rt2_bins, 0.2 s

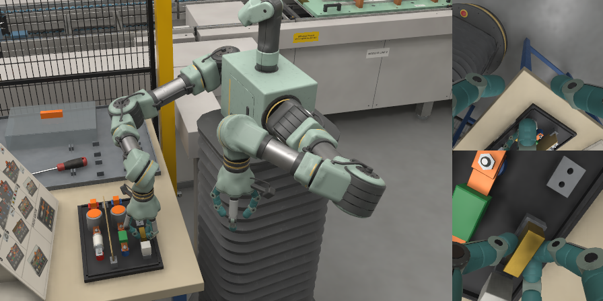R 440 73 903, 1 -6 -100, -98 17 -2, 10, tips 0 -18 146, 6 9 143, -6 9 144. L 302 372 1157, 0 -1 -100, 51 86 -1, 48, tips 0 32 146, 28 -16 146, -28 -16 147. Base. Camera 777 1275 2027, -37 -75 -56, -90 43 3

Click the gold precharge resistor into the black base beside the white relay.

0 126 128 125 128 128 128 255 128 128 128 128 128 128 128 128 128 128 128 128 128 128 128 169 128 128 128 128 128 128 128 128 128 128 128 128
